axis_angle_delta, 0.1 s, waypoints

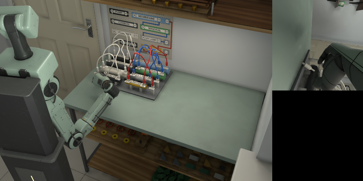R 641 -66 63, 88 -4 -47, 14 97 18, 12, tips 22 34 128, 23 79 131, 8 52 90, -13 48 80. Base. Camera -783 -624 1249, 74 18 -65, 21 -98 -4

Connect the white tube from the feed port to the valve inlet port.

position: 0.9 0.1 -0.4; rotation: -0.44 0.87 -0.24 1.0; gripper: 0.8; thumb: 0.1 0.4 -0.1; index: 0.1 -0.4 -0.1; middle: 0.0 0.0 -0.1; ring: 0.0 0.0 -0.1
base: 0.0 0.0 0.0
